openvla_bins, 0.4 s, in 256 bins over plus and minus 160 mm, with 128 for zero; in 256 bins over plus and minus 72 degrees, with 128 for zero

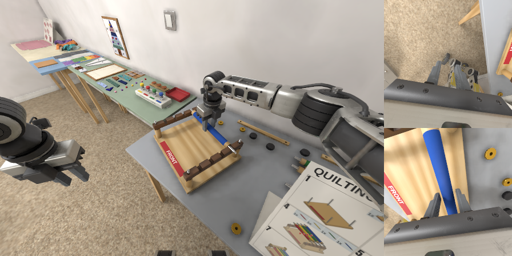R 76 -7 602, 0 71 71, 84 -38 38, 37. L -310 135 359, 0 71 71, 96 -20 21, 32. Base. Head 0 45. Camera 524, 0 -71 -71

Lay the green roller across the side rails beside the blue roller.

128 123 124 128 128 128 91 128 128 128 128 128 128 75 128 128 128 128 128
